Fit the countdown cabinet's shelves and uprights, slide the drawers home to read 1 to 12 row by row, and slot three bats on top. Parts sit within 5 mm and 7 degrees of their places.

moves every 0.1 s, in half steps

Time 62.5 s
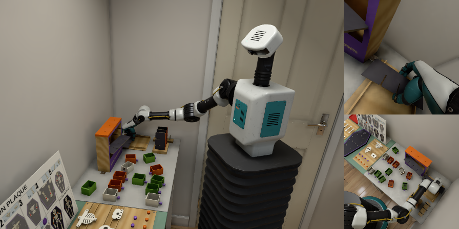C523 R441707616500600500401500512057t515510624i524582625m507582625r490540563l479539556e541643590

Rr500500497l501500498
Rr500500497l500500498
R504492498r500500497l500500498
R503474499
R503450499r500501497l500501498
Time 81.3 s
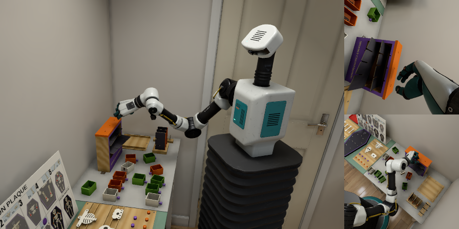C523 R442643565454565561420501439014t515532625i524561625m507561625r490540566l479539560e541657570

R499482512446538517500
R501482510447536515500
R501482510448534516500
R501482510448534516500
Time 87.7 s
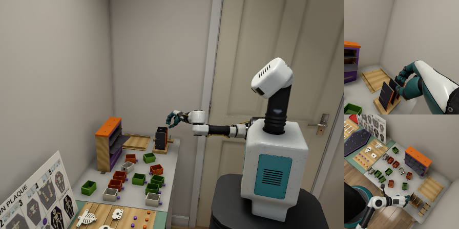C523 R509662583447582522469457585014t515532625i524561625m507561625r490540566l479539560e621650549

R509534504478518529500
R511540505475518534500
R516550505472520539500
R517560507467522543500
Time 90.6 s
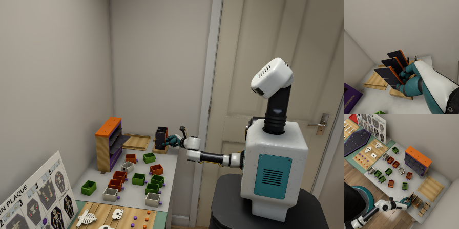C523 R502696588413547510512500599001t515538625i524555625m507555626r490540566l479539560e614680524

Rt500505500i500495500m500495500
R501484498t500504499i500499500m500498499
R499464497t501509496i499498498m499496497r500500498l500500499
R491442492501506503500t501514494i498496497m499494496r500500497l501500497
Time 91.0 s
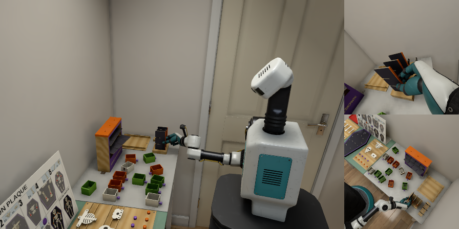C523 R502692588413547511512500599000t515540625i524554625m506554626r490541565l479539559e614679525

R479432481501514503500t501514494i498494497
R463440466502526504500t501513495r500500497
R447460453502534501500r500500497l500500498
R434478444499540502500t501512496l500500498
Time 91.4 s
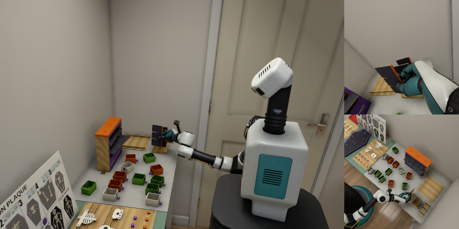C523 R495682582415546527530500595000t515541624i523554625m506554625r490540562l479539556e601685517

R423484439497540501500r500500497l500500498
R415486437497538501500r500500497l500501498
R406486435497536501500
R400484441498530499500r500501497l500501498
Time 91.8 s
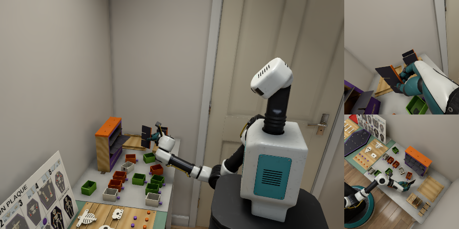C523 R478680570425546547553502585000t515541624i523554625m506554625r490540559l479540553e571687496

R394484449498522499500
R396486462501512498500
R401490475503506499500r499501499l500501498
R415494487
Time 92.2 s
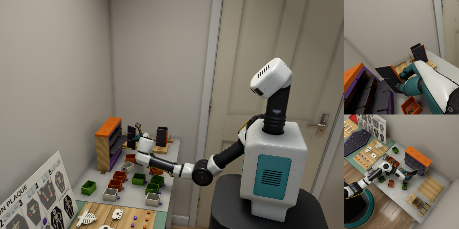C523 R458678564429547553560500580000t515541624i523554625m506554625r490542557l478541551e550676489

R434494495
R459496497r500502499
R482496498500498500500
hold
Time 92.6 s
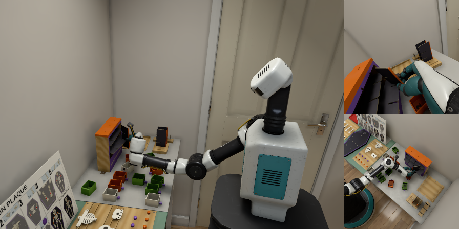C523 R451678564430547553560500580000t515541624i523554625m506554625r490543556l478542551e542669490

hold
R496498499498488503500
R493498500498476506500
R491500499497470508500
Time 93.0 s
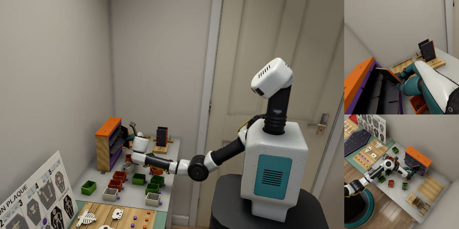C523 R450678564424546546553502585000t515541624i523555625m506554625r490543556l478542551e544671491

R488500499497470508500
R484498499498480506500
R481498497
R479498496
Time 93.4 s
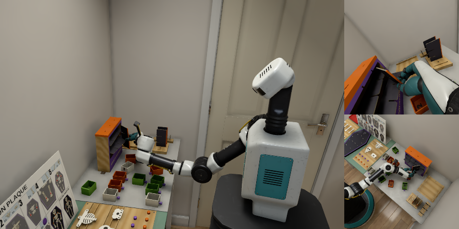C523 R450678564419544539545504589000t514541624i523555625m506555625r490543556l478542551e548674492

R477498495
R476500493
R476500493499494502500
R476500493499490502500
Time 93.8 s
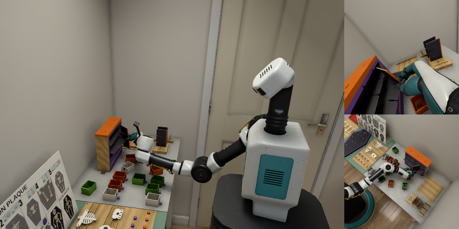C523 R450678564419544538544504590000t514541624i523556625m506556626r490543556l478542551e548674492

R478500497499482502500
R481500504499470502500
R482500512499460502500
R482500519499458502500
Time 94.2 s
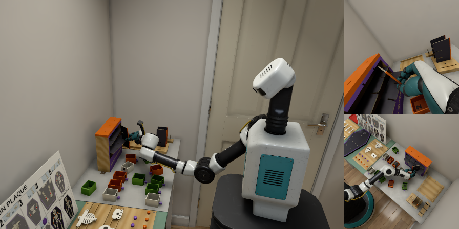C523 R450678565413544523528504596002t514538625i523555625m506555625r490543556l478542551e552676494

R483500522499458502500
R480500523499460502500
R478500522499464502500
R476500518499472502500
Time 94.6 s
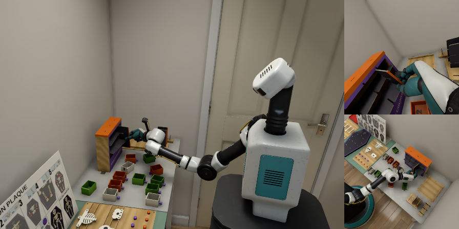C523 R448678568410544502505505600000t514539624i523552624m506553625r490543556l478542551e557678502

R481498514500482500500
R495494504
R496494502502496501500
hold
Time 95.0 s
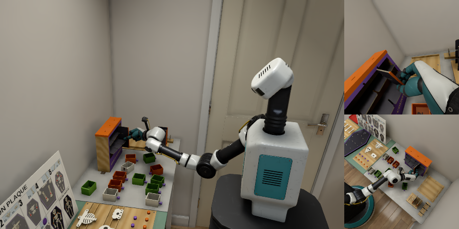C523 R447678569410544497499505600000t513537625i523551624m506551624r490543556l478542551e557677505

hold
R513496499500500500500t504517494
R525496495500502500500
R523496491497514501500
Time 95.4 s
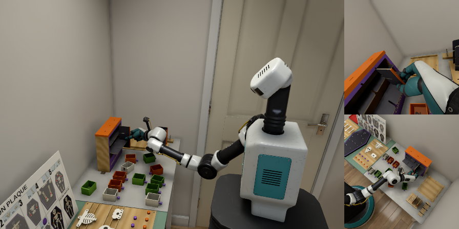C523 R449679569410544498501505600000t514539624i523552624m506552624r490543556l478542551e559678505

R511496483496526502500t503514496
R498496477495536504500
R491496477495536504500
R489496481495532504500i499495498m499492496
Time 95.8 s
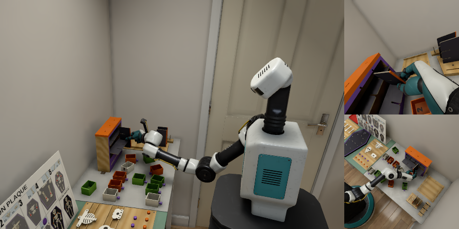C523 R450679567411543518523508597000t514541624i523553625m507556626r490543556l478542551e555678499

R489494483496526502500t503511496i499494498m499492497
R491496485496516502500
hold
R495498489499500502500
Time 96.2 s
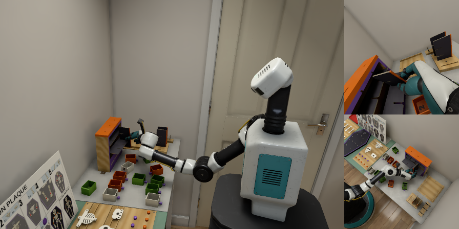C523 R449678567413542526533510594000t513542624i523554625m507558626r490543556l478542551e551676496

hold
Rt504509497m499489495
R492498487496504502500
R488498485493514503500
R486496481491524506500
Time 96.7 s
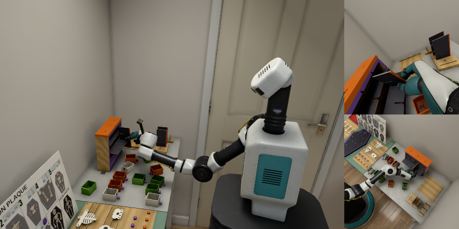C523 R449678567414542529537511592000t513543624i523554625m507559626r490543556l478542551e550675495

R483496479490526508500
R481498478490528508500
R481498478488526507500t503510496i499494498m498487496
R481498478488526507500i499494498
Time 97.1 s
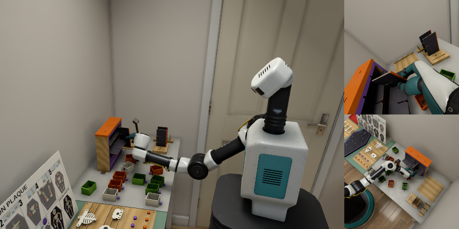C523 R448678566420541544554518582000t513545623i524554625m507562627r490543556l478542551e543669492

R479496477488526507500
R478498478491522506500m499484494
R476498482
R477502485
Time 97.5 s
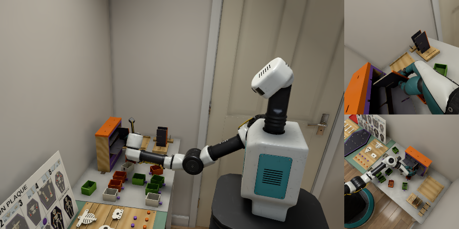C523 R447677565426541554565523572000t513549621i525556626m508566629r490543556l478542551e537663492

R478500486
R480502487t503504499
R480502487
R482502488496492502500
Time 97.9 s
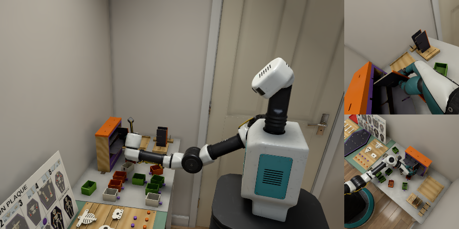C523 R446677565426541554566523572000t513550621i525557626m508566629r490543556l478542551e536661492

R485502490496484502500
R486502496497474501500
R488502499499468502500
R489502505499462502500
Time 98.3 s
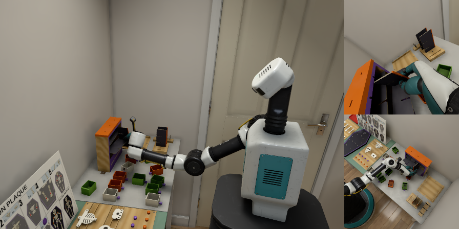C523 R446677565420542544556524579000t512550621i525557626m508566629r490543556l478542551e540666493

R492504509499460502500
R491502511497460501500
R490502512499464502500i498494498m498486495
R491498511499470502500t505509496
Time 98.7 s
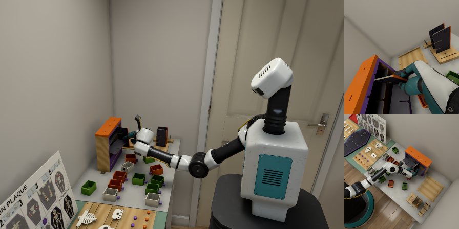C523 R445678567412542523535524590000t511545623i524554625m507561628r490543556l478542551e546671497

R488498507499478502500t506509496m499489496
R487498506499486502500
hold
hold
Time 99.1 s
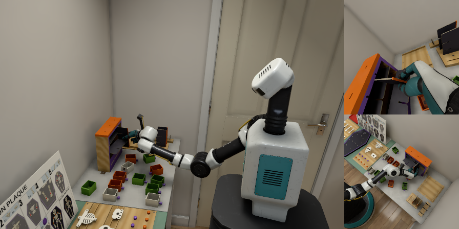C523 R444678568410541514526525593000t510542623i523552625m507558627r490543556l478542551e548672499

R491496499t506512496m499493498
hold
R496496499
R509498497500500500500
R523498494499504502500t507513496
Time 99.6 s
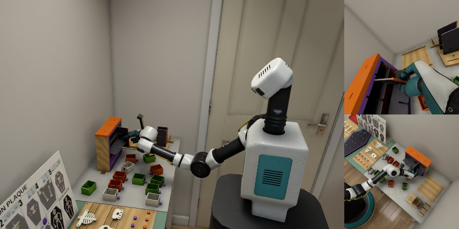C523 R445678568410541514526525593000t511543623i523553625m507559627r490543556l478542551e549672499

R521496490493516503500t506515495
R512494486488526507500
R498492484486534507500m499494498
R494496487486536507500
